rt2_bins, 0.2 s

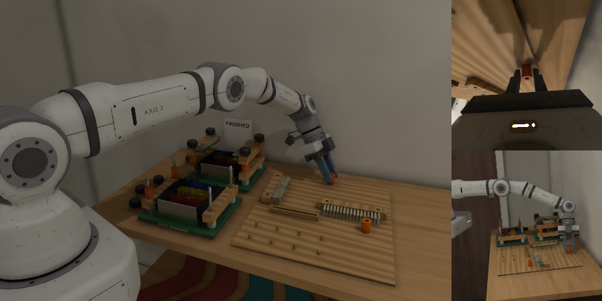R 823 -96 32, 5 -50 -87, 100 10 0, 26. Camera -41 -498 491, 66 65 -38, 69 -72 -2

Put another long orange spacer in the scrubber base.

0 128 128 128 128 128 128 255
